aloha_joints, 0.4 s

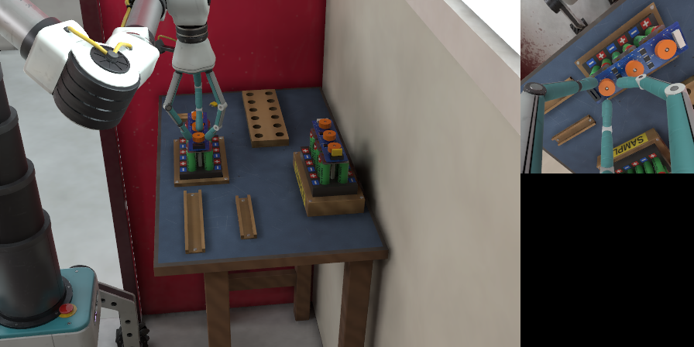R joints 55 38 -80 124 60 -95 58, 433 -79 105, 0 0 -100, 91 40 0, 31, tips 0 -22 200, 19 11 199, -19 11 200. Torso joints 455. Camera 410 -1320 804, 10 83 -55, 99 -12 -1
[0.953, 0.666, -1.388, 2.165, 1.045, -1.657, 1.014, 0.18, 0.000, -0.022, 0.200, 0.019, 0.011, 0.199, -0.019, 0.011, 0.200, 0.455]

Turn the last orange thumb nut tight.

[1.089, 0.688, -1.535, 2.170, 1.105, -1.554, -0.026, 0.18, 0.000, -0.022, 0.200, 0.019, 0.011, 0.199, -0.020, 0.011, 0.200, 0.454]
